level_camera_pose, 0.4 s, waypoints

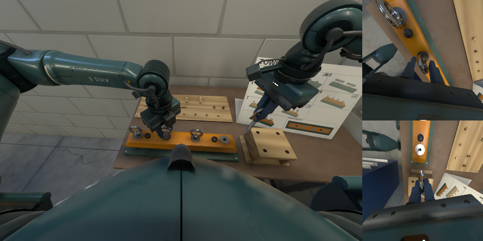R 235 268 236, 0 100 0, -26 0 97, 9. L -56 361 236, 0 100 0, 72 0 69, 34. Base. Head 0 52. Camera 1337, 0 79 62, 100 0 0
R559567309500600500474500597009 L486590309500600500572500569034 B500500500 E500500

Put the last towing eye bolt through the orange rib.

R542570306500600500461500592000 L486590309500600500539500592000 E501500
